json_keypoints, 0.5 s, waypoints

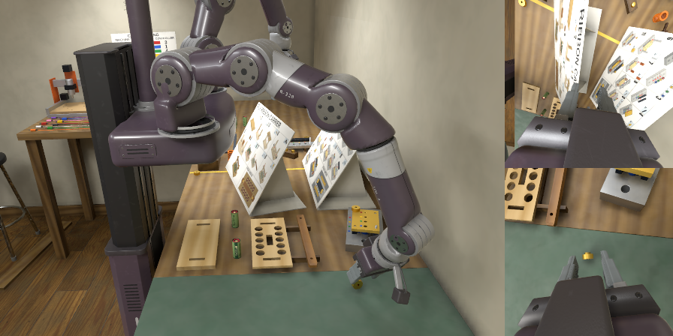R 435 -261 909, -17 55 -82, 96 29 0, 45. L 301 359 1188, -1 0 -100, 98 21 -1, 37. Base. Camera 188 -994 1488, 0 92 -39, 100 -2 -3
{"right": {"points": [455.1, -326.9, 1006.9, 403.7, -270.3, 908.9, 465.5, -251.5, 908.6]}, "left": {"points": [302.2, 359.5, 1307.9, 329.5, 365.2, 1187.7, 273.2, 353.4, 1188.1]}, "base": [0.0, 0.0, 0.000]}

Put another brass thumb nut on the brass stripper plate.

{"right": {"points": [440.8, -326.9, 995.3, 395.3, -265.2, 897.5, 458.8, -253.1, 897.0]}, "left": {"points": [302.3, 359.5, 1307.9, 329.6, 365.2, 1187.7, 273.4, 353.4, 1188.1]}, "base": [0.1, -0.1, 0.000]}
